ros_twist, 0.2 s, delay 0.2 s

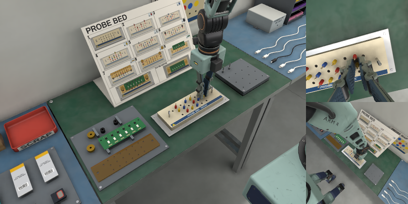R 469 -46 55, 0 0 -100, 6 -100 0, 12. Base. Camera -8 411 690, 61 -32 -72, -51 -86 -5

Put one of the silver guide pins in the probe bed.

twist: {linear: {x: 0.025, y: -0.062, z: 0.095}, angular: {x: 0.00, y: 0.00, z: 0.00}}
gripper: {position: 0.012}
cmd_vel: {linear: {x: 0.000, y: 0.000}, angular: {z: 0.00}}
